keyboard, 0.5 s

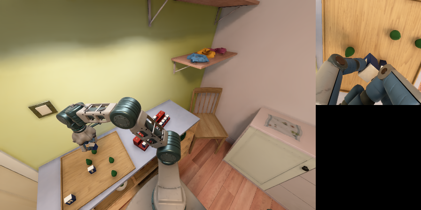R -405 594 358, -2 100 4, 2 4 -100, 19, tips 0 -18 158, -23 0 98, 0 20 158, -21 0 125. Base. Camera 1575, 0 62 78, 100 0 0

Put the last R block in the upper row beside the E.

> d103 w89 i1 e32 j2 x15
